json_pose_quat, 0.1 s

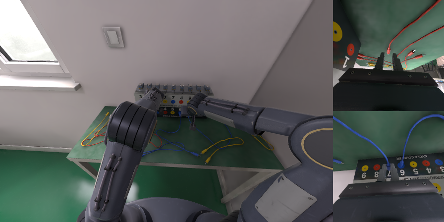R 541 -96 883, 57 1 -82, -1 100 1, 11. L 507 216 846, -3 58 -82, -100 -6 0, 22. Base. Camera 56 5 1335, 75 5 -66, 6 -100 0
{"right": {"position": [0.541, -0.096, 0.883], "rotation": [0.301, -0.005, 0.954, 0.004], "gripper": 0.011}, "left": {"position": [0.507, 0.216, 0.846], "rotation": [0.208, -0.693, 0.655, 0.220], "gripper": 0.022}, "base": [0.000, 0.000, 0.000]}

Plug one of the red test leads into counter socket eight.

{"right": {"position": [0.552, -0.096, 0.863], "rotation": [0.301, -0.001, 0.954, 0.003], "gripper": 0.000}, "left": {"position": [0.506, 0.227, 0.828], "rotation": [0.208, -0.690, 0.658, 0.219]}}
